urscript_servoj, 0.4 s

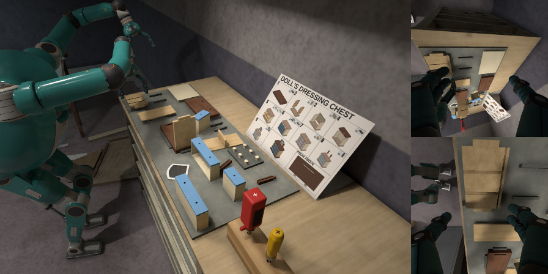R joints 121 16 -70 78 89 -100 70, 449 127 99, 5 -9 -100, 95 31 2, 102, tips 0 -60 146, 12 59 147, -12 59 147. L joints 88 105 -42 105 -67 74 45, 523 348 235, 39 -31 -87, 90 32 29, 108, tips 0 63 145, 12 -62 147, -12 -62 147. Torso joints 381. Base. Camera 535 -1079 689, 18 78 -60, 97 -23 0
servoj([2.1186, 0.2762, -1.2247, 1.3553, 1.5589, -1.7428, 1.2174]) # right
rq_move(48) # right
set_thumb([0.000, -0.060, 0.146]) # right
set_index([0.012, 0.059, 0.147]) # right
set_middle([-0.012, 0.059, 0.147]) # right
servoj([1.5426, 1.8266, -0.7332, 1.8300, -1.1617, 1.2906, 0.7891]) # left
rq_move(37) # left
set_thumb([0.000, 0.063, 0.145]) # left
set_index([0.012, -0.062, 0.147]) # left
set_middle([-0.012, -0.062, 0.147]) # left
set_torso([0.381])
set_base([0.000, 0.000, 0.0000])

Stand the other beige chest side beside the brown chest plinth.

servoj([2.0920, 0.1439, -1.2554, 1.1707, 1.5131, -1.6929, 1.2179]) # right
set_index([0.012, 0.060, 0.147]) # right
set_middle([-0.012, 0.060, 0.147]) # right
servoj([1.5445, 1.7942, -0.7471, 1.8506, -1.2789, 1.3484, 0.8175]) # left
rq_move(36) # left
set_middle([-0.012, -0.061, 0.146]) # left
set_base([0.000, 0.000, -0.0001])
